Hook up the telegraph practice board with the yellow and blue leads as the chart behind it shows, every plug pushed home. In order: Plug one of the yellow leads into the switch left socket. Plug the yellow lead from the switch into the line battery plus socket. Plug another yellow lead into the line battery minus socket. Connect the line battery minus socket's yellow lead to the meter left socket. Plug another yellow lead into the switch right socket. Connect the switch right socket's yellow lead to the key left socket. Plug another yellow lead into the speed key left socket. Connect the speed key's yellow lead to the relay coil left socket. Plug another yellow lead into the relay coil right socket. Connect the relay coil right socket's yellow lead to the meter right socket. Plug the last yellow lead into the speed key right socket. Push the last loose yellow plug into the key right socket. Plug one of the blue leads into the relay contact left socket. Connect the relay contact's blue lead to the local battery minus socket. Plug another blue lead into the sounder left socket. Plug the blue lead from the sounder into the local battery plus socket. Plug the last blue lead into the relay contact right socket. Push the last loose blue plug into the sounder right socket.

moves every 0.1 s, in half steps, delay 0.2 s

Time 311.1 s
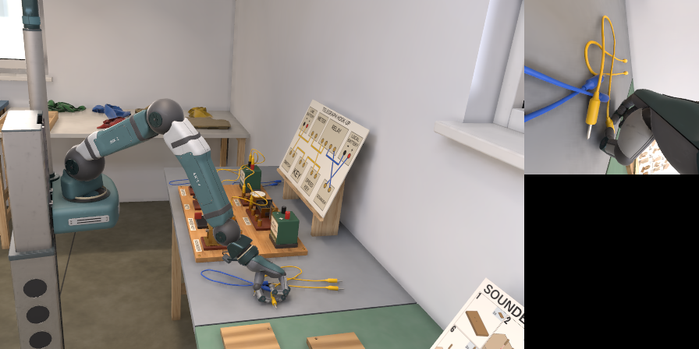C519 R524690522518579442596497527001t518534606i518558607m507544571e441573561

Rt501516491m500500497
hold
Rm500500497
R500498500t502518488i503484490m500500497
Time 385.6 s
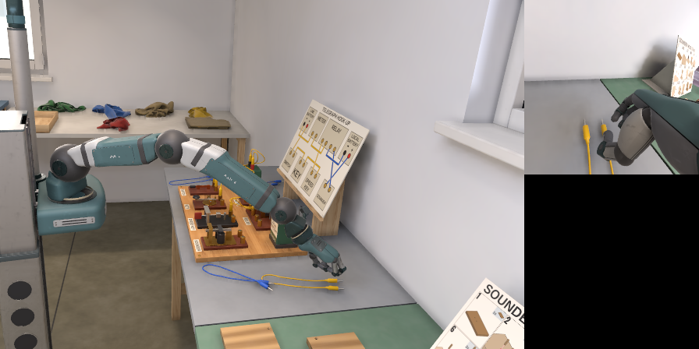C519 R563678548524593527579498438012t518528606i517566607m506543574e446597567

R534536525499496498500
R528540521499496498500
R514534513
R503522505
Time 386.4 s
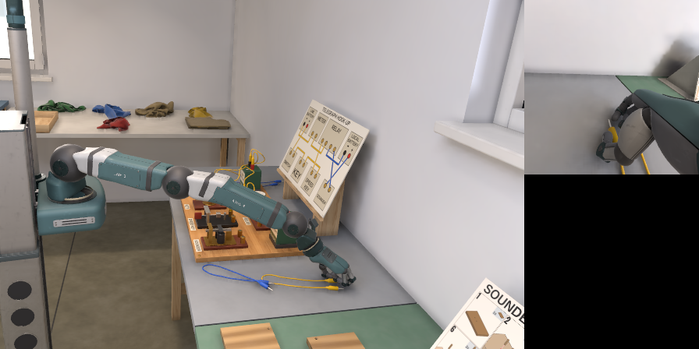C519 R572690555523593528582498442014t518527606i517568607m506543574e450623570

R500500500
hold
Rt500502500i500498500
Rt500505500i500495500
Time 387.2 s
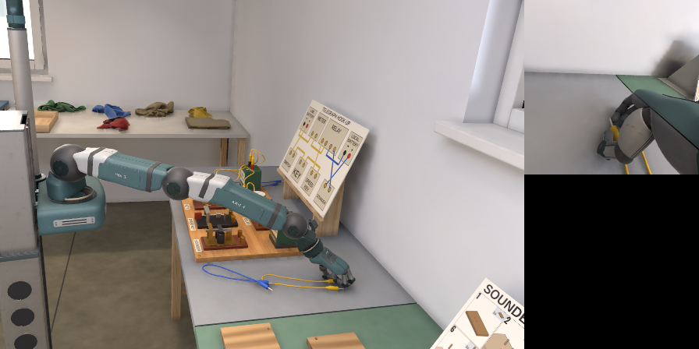C519 R572691555523593528582497442008t518531606i518564608m506543574e450624570

Rt500499499
Rt501508496i502490495m500500498
Rt502517491i503482490m500500497
R498500505t502517491i503484490m500500497
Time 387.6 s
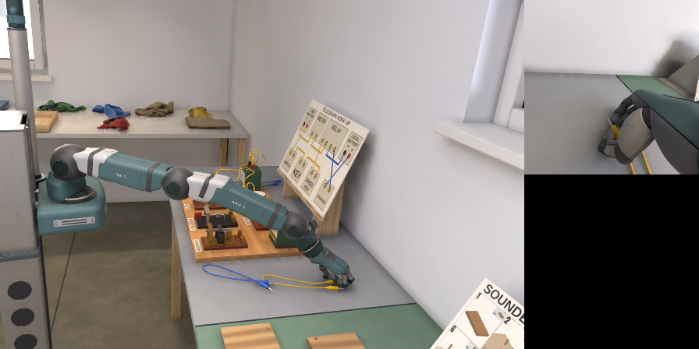C519 R572691555523593528582497442006t518532606i518561608m506543574e450624570

R497500511500498500500t501512495i501489495m500500497
R497500515t501508497i501493497m500500497
R495500516500498500500t501504499i500496499m500500497
R495500516t501501500i499497499m500500497
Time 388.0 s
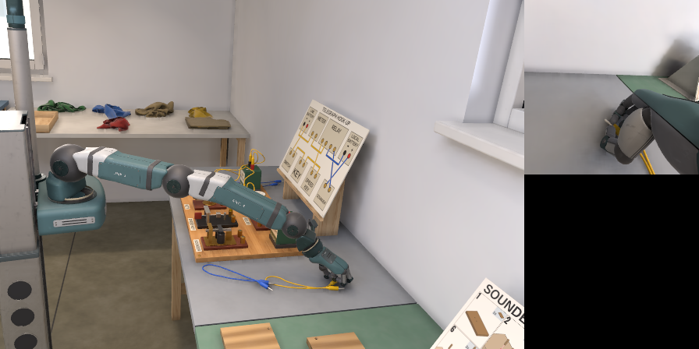C519 R572691556523593528582497443000t518537604i520555605m506543571e450622570

R496500518500498500500t501499500i499499499m500500497
R496500518500498500500t500499500i499499499m500500497
R495500516500498500500t500499500i499500500m500501498
R496500509t500499500i500501500m500501500
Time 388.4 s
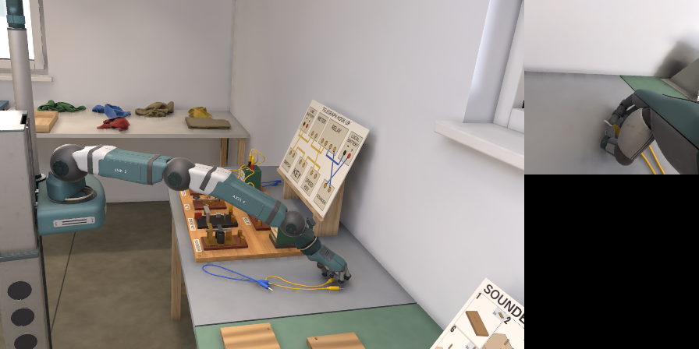C519 R571691560522593529583497444000t518536605i519556607m506543567e450617572

Rt500499500m500500502
Rt500500501i500499500m500500503
Rm500500504
Rm500500502
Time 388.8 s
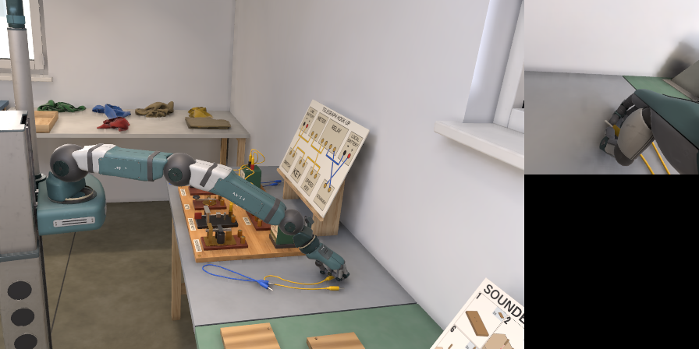C519 R570691562522593529583497445001t518534605i519557607m506544566e450614572

Rt500499500i500501500m500500502
Rt499497501i499505501m500500502
Rt500495501i499508500m500501503
R501500502t500495501i499507500m500500502
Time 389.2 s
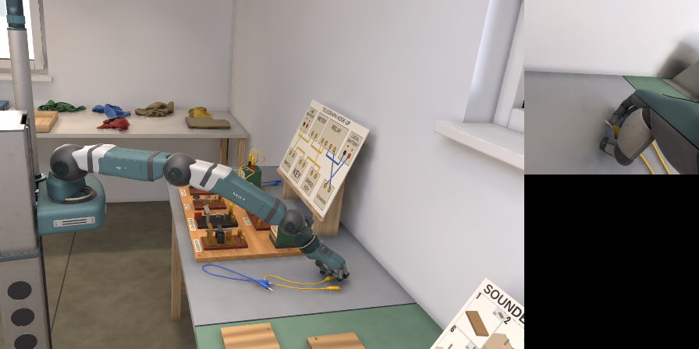C519 R570691562522593529583497445001t518534606i519557607m506544569e450614572

Rt500495501m500500502
Rt500497499m500500502
R500488500m500500502
R499470498
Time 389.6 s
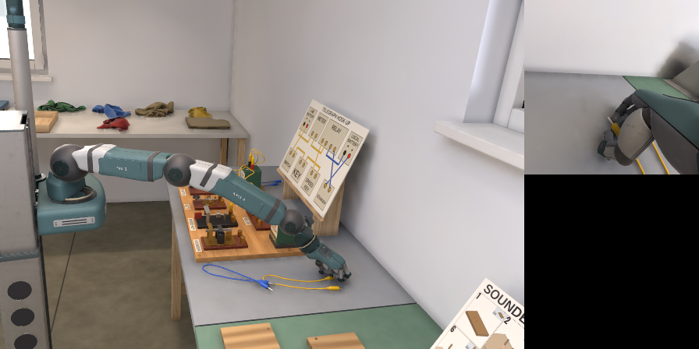C519 R570691562522593529583497445010t518529607i518565607m506544572e450615572

R481456494504506498500
R455454493510512492500t500501500m500500501
R440460490512516489500
R434472488513518491500
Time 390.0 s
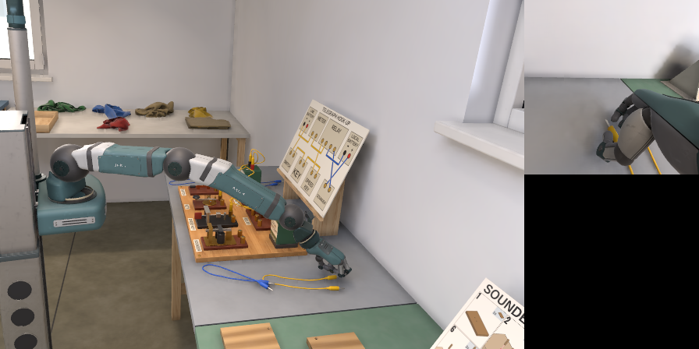C519 R569685562523593530582498443012t518527606i517565608m506544574e449607572

R444484489512516493500
R460490494509510495500
R476494497505506497500
R486498499504504498500
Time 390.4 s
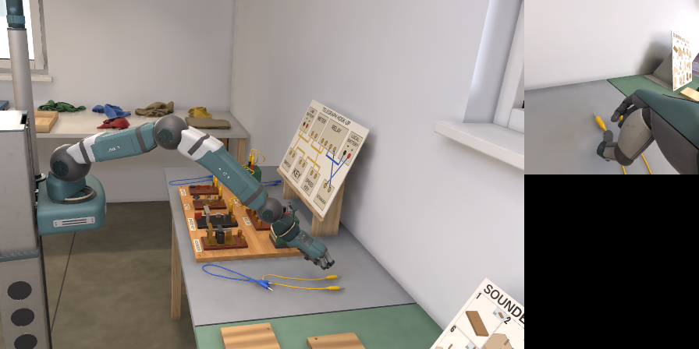C519 R556678559535587534574497433011t518528606i517565608m506544574e443585571

R492500498
hold
R498500501
hold
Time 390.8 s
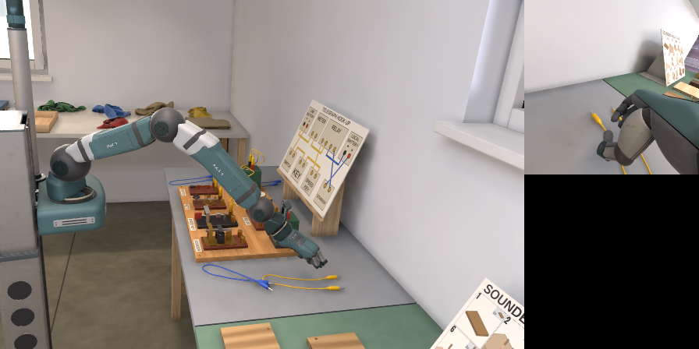C519 R553677559538586535572497430011t518528606i517565608m506544574e441581571

R500500500
hold
Rt499497500i499503500
R512506500
R530514502i500503500
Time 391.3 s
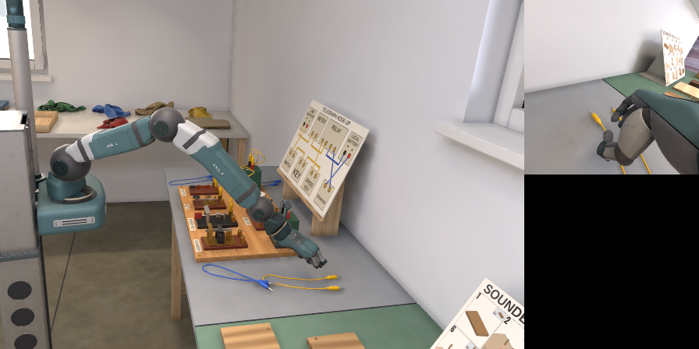C519 R552677559537586535572498430011t518528606i517565608m506544574e441581571

R548522504
R555526504500498500500
R554532503
R547540502
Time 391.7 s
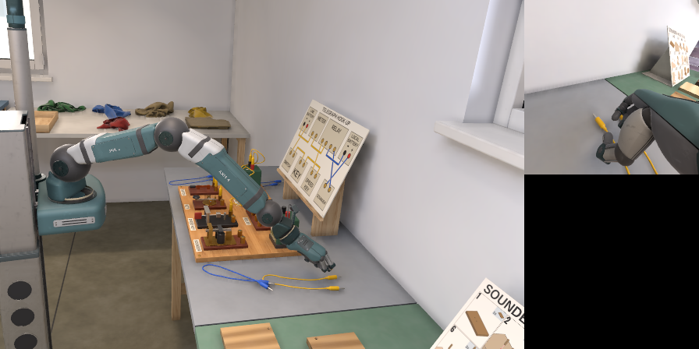C519 R560681560537586536572498431016t517526606i517569608m506544574e444588571

R530538502
R512526500
R502516499
R500510500
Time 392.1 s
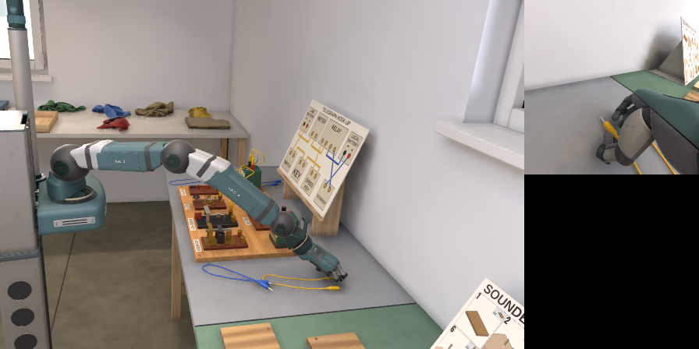C519 R568689560536586536573498431016t517526606i517569608m506544574e449604571

R500508500500500500500
hold
Rt500499501
hold
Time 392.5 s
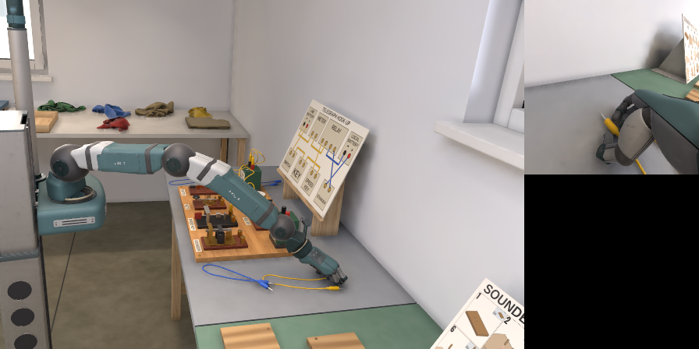C519 R569691560537586536573498431016t517526606i517569608m506544574e449607571

Rt500502501i500498500
Rt500505500i500495500
hold
Rt500503500i500495500
Ri500495500
Rt500501500
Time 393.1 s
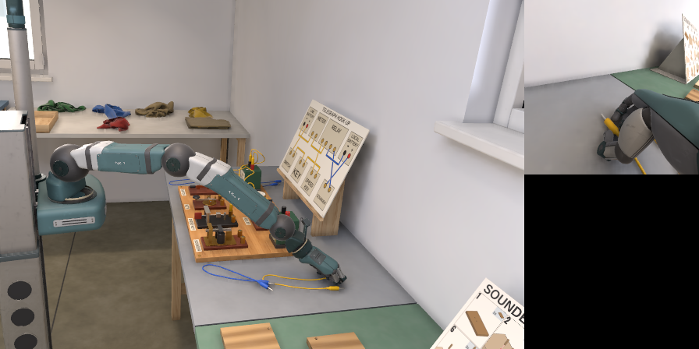C519 R568691560537586536573498431010t517529606i517565608m506544574e449607571

Rt500502500i500497500
Rt500503500
Rt500504498i501495497m500500499
Rt501508496i502490495m500500497
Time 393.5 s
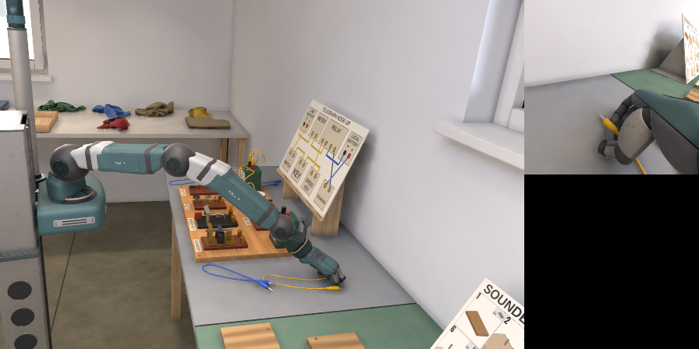C519 R568691560537586536573498431006t518531606i518561608m506544574e449607571

Rt501506497i502493497
Ri501495499m500500497
Rt500503499i500496499m500500497
R500500500t500501500i500497499m500500497
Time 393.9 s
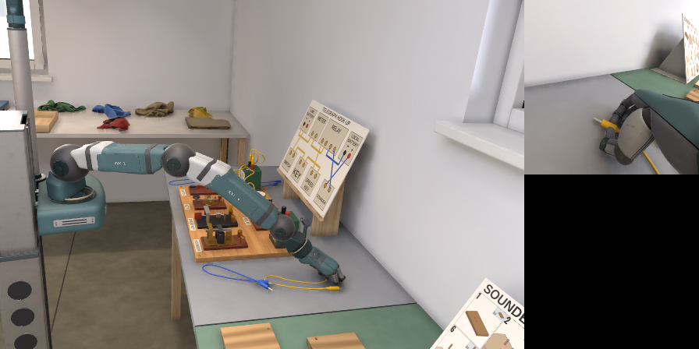C519 R568691560537586536573498431001t518535605i519557607m506544572e449607571

Ri500498499m500500497
Rt500499500i500499499m500500497
hold
R499502503506506494500
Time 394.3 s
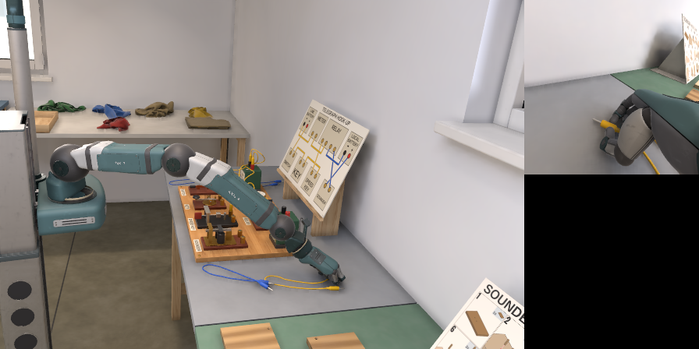C519 R568691560537586536573498431001t518535605i519557608m506544568e449607571

R497502506513512486500t500501500m500500501
R495500507517516481500i500499500
R495502507518516479500m500500502
R495502507518514479500t500500501m500500502
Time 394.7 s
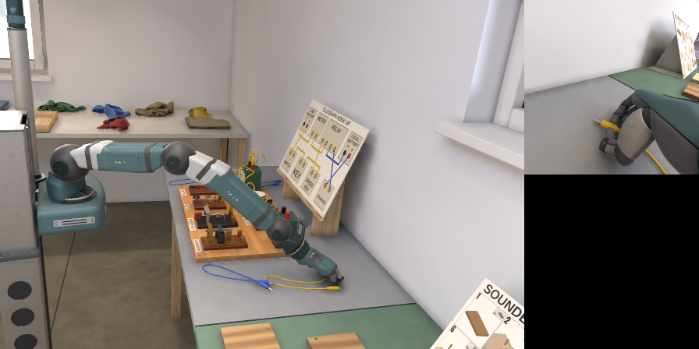C519 R568691561545581539568498427002t518534606i518557607m506544567e449605571

R495502507520514478500m500500503
R498500505514510483500t500499500
R499500503m500500502
Rt500501500m500500502
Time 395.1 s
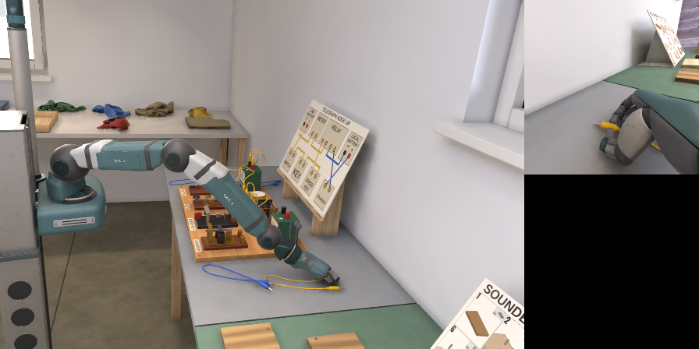C519 R568690562561566544560498420002t518534607i518558608m506544569e449604572

R500502500500500500500t500501500
hold
Rt501504498i501495498
Rt501509495i502491495m500500499
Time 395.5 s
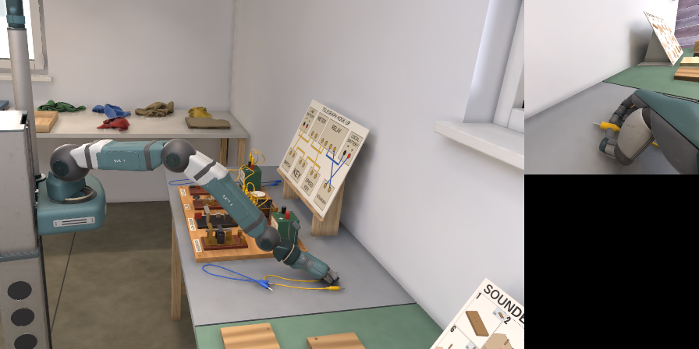C519 R568690563562565544559498419002t518533606i518558608m507543571e449604572

Rt502515492i503486492m500500497
Rt502519489i504482489
Rt502519489i504482488m500500497
Rt502520488i504482487m500500497
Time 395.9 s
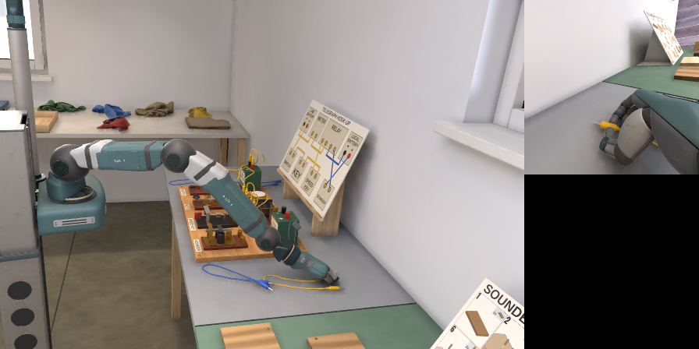C519 R568690563562565544559498419000t518535606i519556608m507543569e449604572

Rt503521487i505481486m500500497
Rt502517490i504484489m500500497
Rt502518489i504483488
R500498500t502521487i504480486m500501498
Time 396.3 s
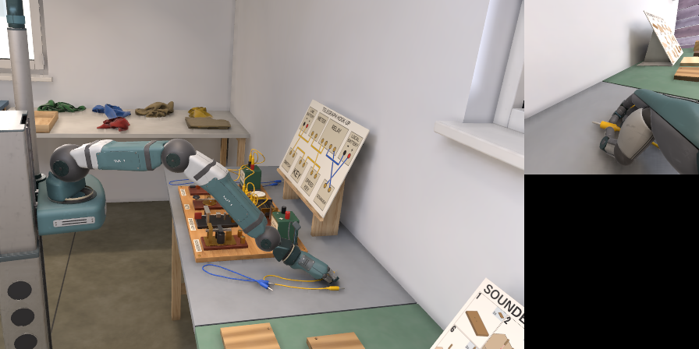C519 R568690563562565544559498419000t518535606i519556608m507543565e449604572

R500494500t503523485i505479484
R503486501t503521486i505480485m500501499
R501476502t502518489i504483488m500501498
R500468500t501514492i503487491
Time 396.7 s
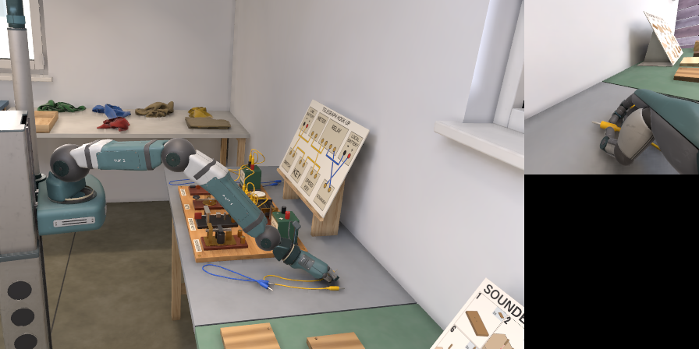C519 R568689563562565544559498419000t518535606i519556608m507544563e449603572

R500460500t501511494i502489493
R500464500
R500470500m500500501
R500482500
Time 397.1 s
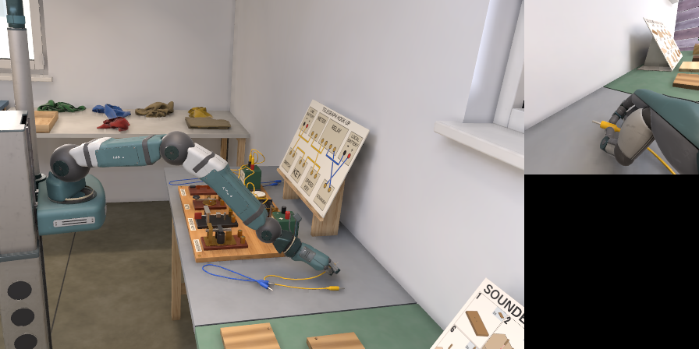C519 R568682563562565544559498419001t518535606i518556608m507545561e448598572

hold
Rt502513493i503488492
Ri503487492
Rt502514492i503487491
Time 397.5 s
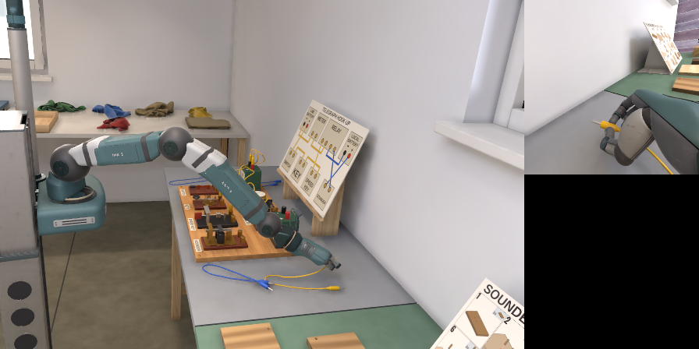C519 R568679563562565544559498419001t518535606i518556608m507545562e447595572

R489490506i503486491
R475476513500498500500
R458460523496496500500
R445448532490490503500
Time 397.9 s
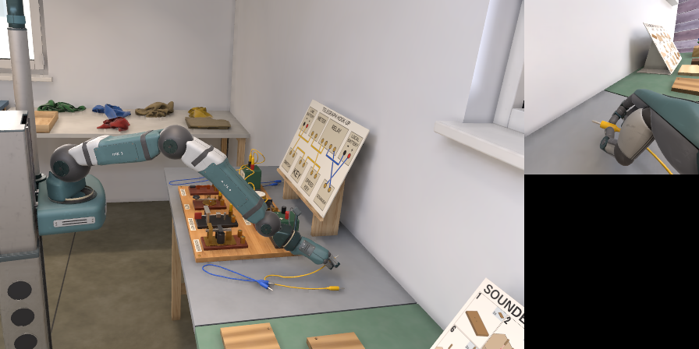C519 R566678563562565544559498419001t518535606i519556608m507545562e446594573

R433444541482484505500t502516491i503485490
R427442549473478505500t502518489i504483488
R426448552467474507500t502520487i504481486
R430454552464470508500t503523485i505479484
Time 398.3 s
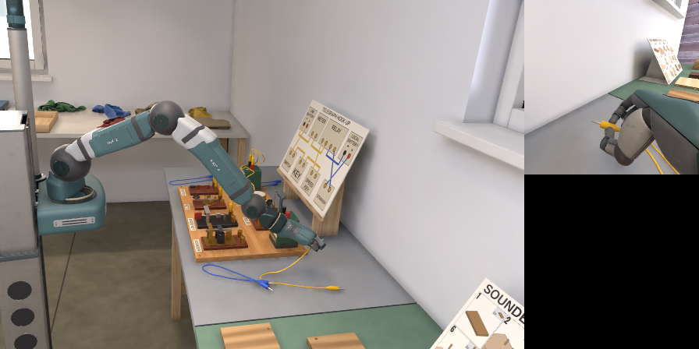C519 R553667570557570542566491425001t518535606i519556608m507545562e440577575

R435462552461468508500t503524484i505478483
R436468553461468508500
R440476553462466505500
R444480551462466505500i505478482
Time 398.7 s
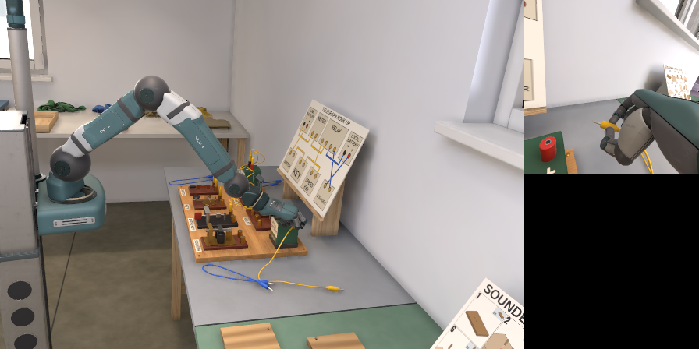C519 R538658580545583532581477446000t518535606i519556608m507545562e428561580

R447486549460466506500
R450490550462464505500
R453492551461464503500
R454496550462464502500
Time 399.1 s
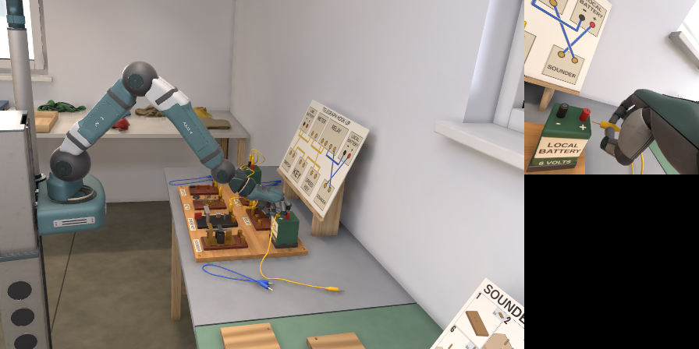C519 R525654590536592516592468477000t518535606i519556609m507545562e419553584

R455500547462464502500
R457502546462464502500t503519487i504481486
R459504550463464500500t502516490i503484489
R461508549463462500500t502513492i503486491
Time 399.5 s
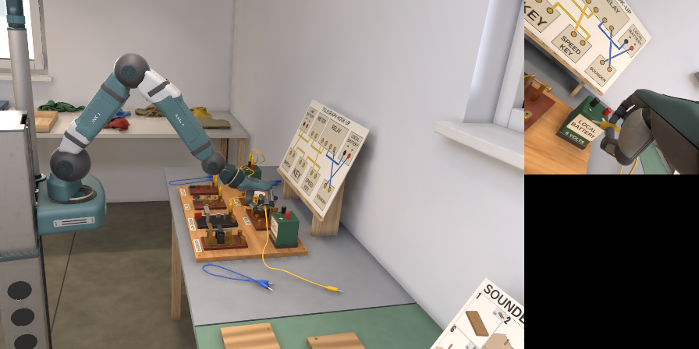C519 R515654599533594498594467513000t518535606i519556609m507545562e413548588

R462510548463462500500t501511494i502488493
R462512548465462499500
R463516550466462496500
R464518551466462496500t502512493i502488492
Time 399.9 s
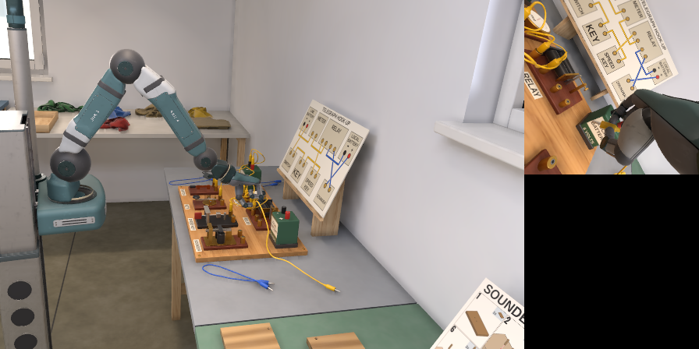C519 R506655608537591481585475547001t518535606i519556609m507545562e408546592

R465520553466462496500
R465524553468462495500t502513493i503487492
R467526552472464495500i503487491
R472526549477470495500
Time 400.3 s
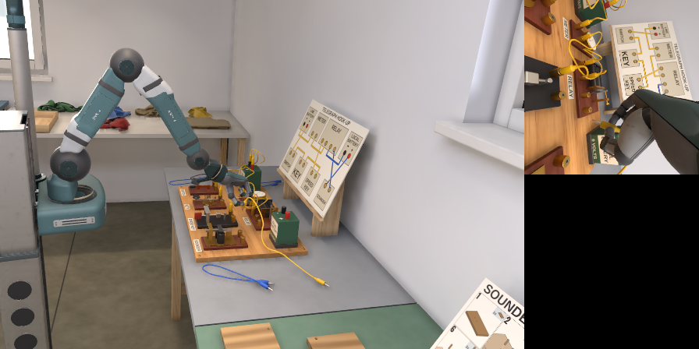C519 R499659619548583471566488575001t518535606i518556608m507545562e407545596

R478522544486478496500
R483518536495488498500
R489514526500494500500
R492510518501496502500
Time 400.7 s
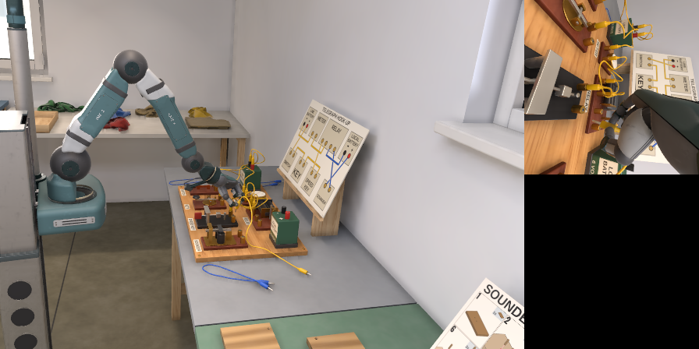C519 R494664628557576469549498587001t518535606i519556608m507545562e408547601

R497504511
R498502505
hold
hold
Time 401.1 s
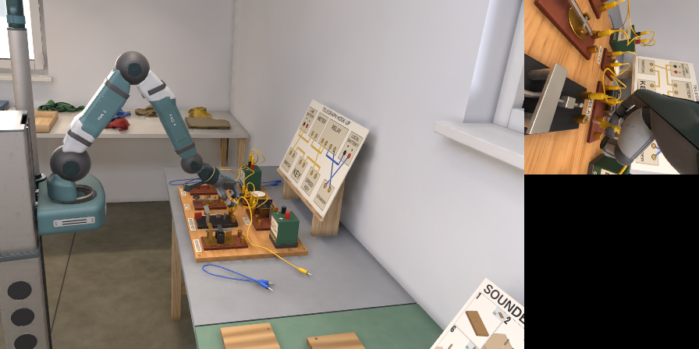C519 R492666631557577471547498588001t518535606i519556608m507545562e409548603

R498504501498498496500
R496510500497496495500
R496512502498496496500
R498510501
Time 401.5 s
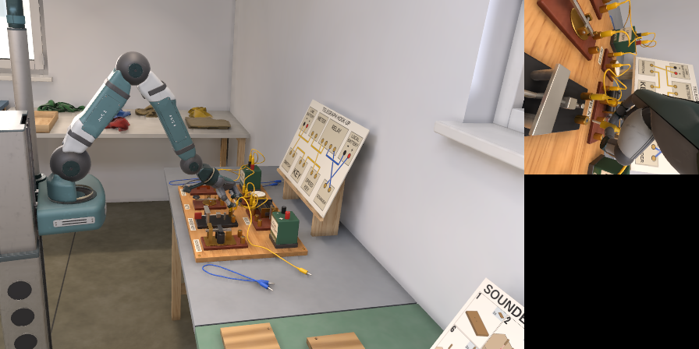C519 R492667632559576471546498589001t518535606i519556608m507545562e410548603

R500508500t502514492i503486491
R500506500
R500506500
R500506500
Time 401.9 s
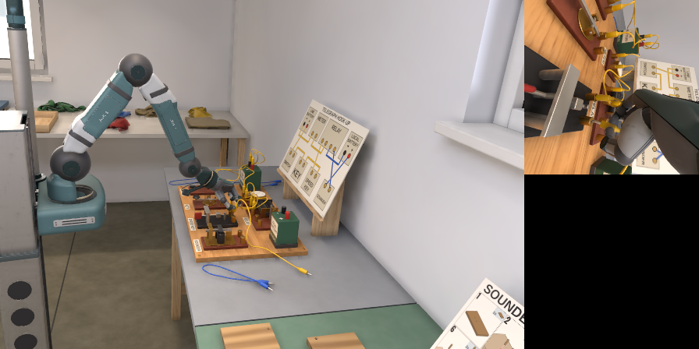C519 R492669632560575471545498589001t518535606i518556608m507545562e411550604

R500506500t502516491i504485490
R500508500t502518489i504483488
Rt503520487i505481486
R499506498t503522486i505479484
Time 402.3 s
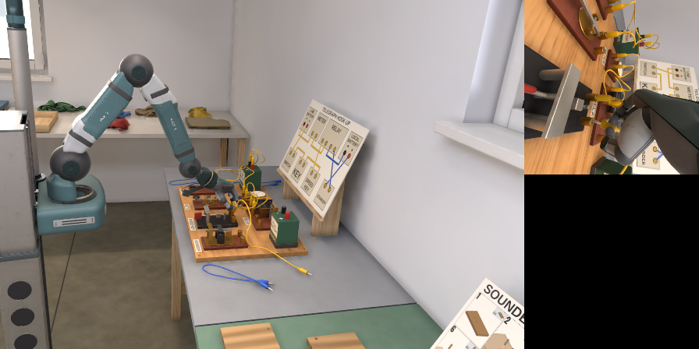C519 R492669632560575471545498589001t517535606i518556608m507545562e412550604

Rt504524484i506477482
hold
hold
R499502498
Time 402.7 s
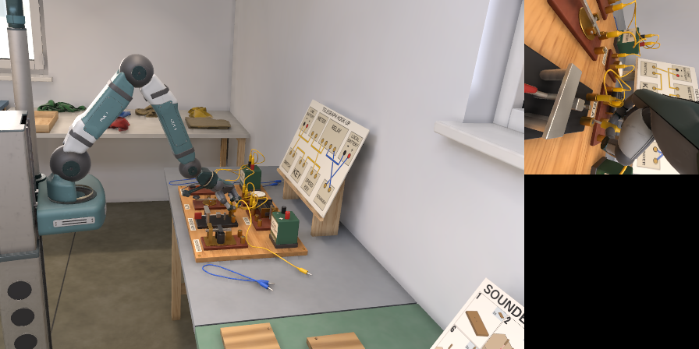C519 R492669632560575471545498589000t517536606i518556608m507545562e412550604

R499498498
R499494498
R502492499t504523485i506477483
R504496500t503520488i504480486
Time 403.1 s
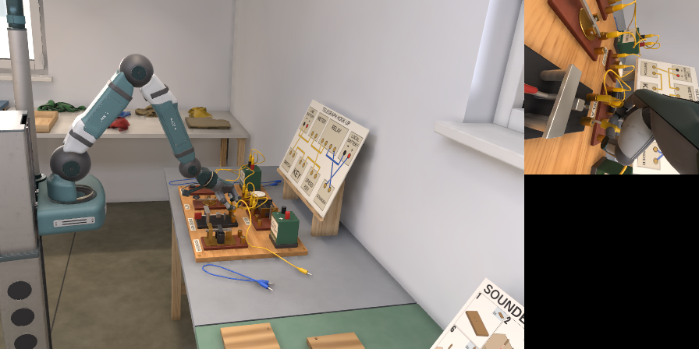C519 R491669632560575471545499589000t517536606i518556609m507545562e412550604

R504502500t503516491i504484490m500501498
R503506501500500500500t502513493i503487492m500500499
R502506499
R500506500m500499501
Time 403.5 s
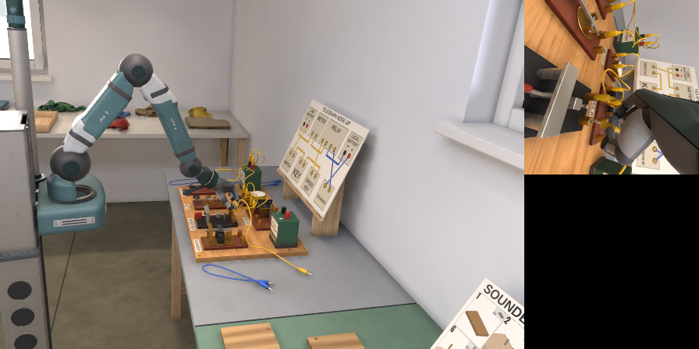C519 R492669632560575471545499589001t517535607i518556609m507546561e411550604

R500506500
R500508500t502516491i503484490m500500501
Rt503519489i504482488
Rt504521487i505480485m500500501
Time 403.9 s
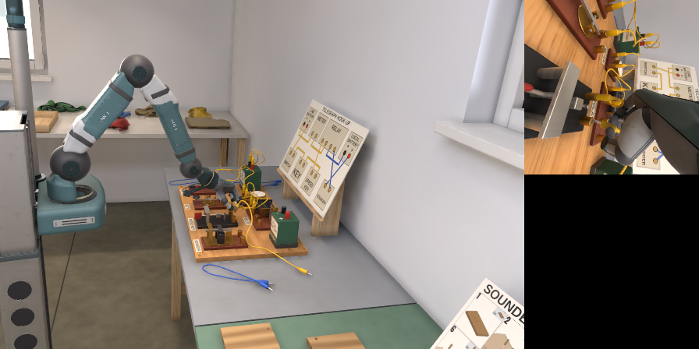C519 R492669632560575471545498589000t517535607i518556609m507545562e412550604

Rt504523485i505478483
Rt505525483i506476481
hold
hold
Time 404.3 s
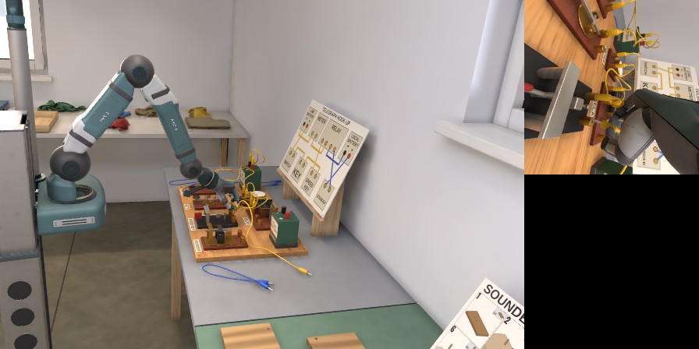C519 R492669632560575471545498589000t517536606i518556609m507545563e412550604

R499502498
R499500498
R499496498
R499494498
R496496497
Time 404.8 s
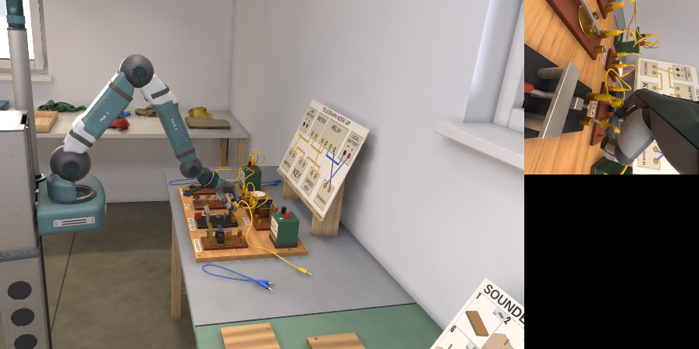C519 R492669632560575471545499589000t517536607i518556609m507545563e412550604

R494500497
R495504498
R497506499
R500506500
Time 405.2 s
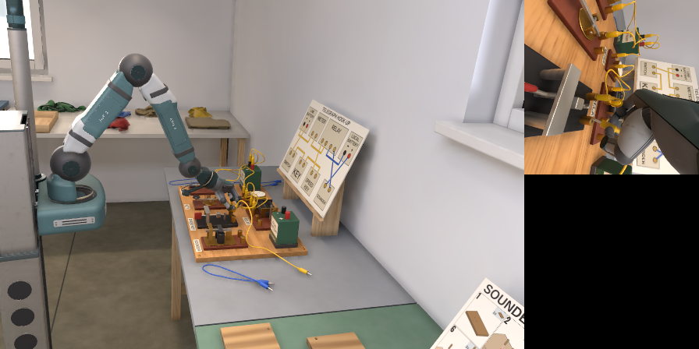C519 R491669632560575471545499589000t518536607i518556609m507545563e411550604

R500506500
R500506500
hold
hold
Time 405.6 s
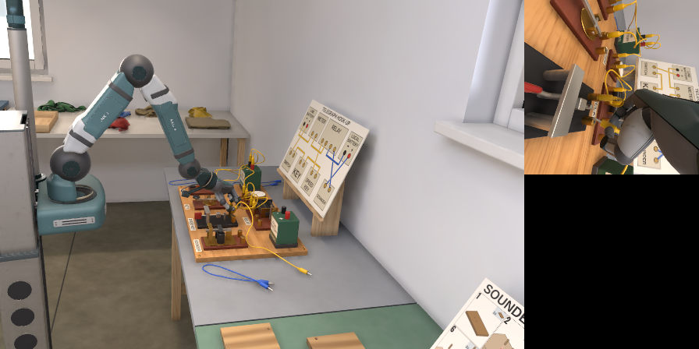C519 R491670632560575471545498589000t518536607i518556609m507545563e412550604

hold
R499504498
R499506498
R502506499
R504504500
